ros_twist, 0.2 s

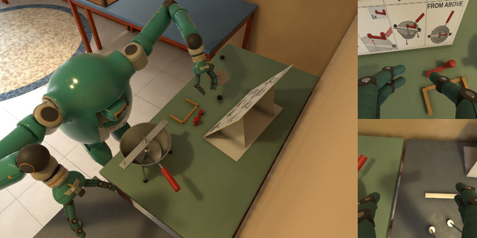R 496 -335 249, 51 11 -85, 21 -98 0, 126, tips 0 -75 146, 12 74 147, -12 74 147. L 407 371 139, 48 -12 -87, -24 -97 0, 41, tips 0 30 145, 12 -29 147, -12 -28 147. Base. Camera 850 -354 967, -41 47 -78, 77 64 -2

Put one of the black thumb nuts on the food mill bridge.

right_twist: {linear: {x: 0.000, y: 0.000, z: 0.000}, angular: {x: 0.00, y: 0.00, z: 0.00}}
right_gripper: {position: 0.126}
right_thumb: {thumb_x: 0.000, thumb_y: 0.000, thumb_z: 0.000}
right_index: {index_x: 0.000, index_y: 0.000, index_z: 0.000}
right_middle: {middle_x: 0.000, middle_y: 0.000, middle_z: 0.000}
left_twist: {linear: {x: 0.008, y: 0.199, z: -0.127}, angular: {x: -0.01, y: -0.02, z: 0.03}}
left_gripper: {position: 0.041}
left_thumb: {thumb_x: 0.000, thumb_y: 0.000, thumb_z: 0.000}
left_index: {index_x: 0.000, index_y: 0.000, index_z: 0.000}
left_middle: {middle_x: 0.000, middle_y: 0.000, middle_z: 0.000}
cmd_vel: {linear: {x: 0.000, y: 0.000}, angular: {z: 0.00}}
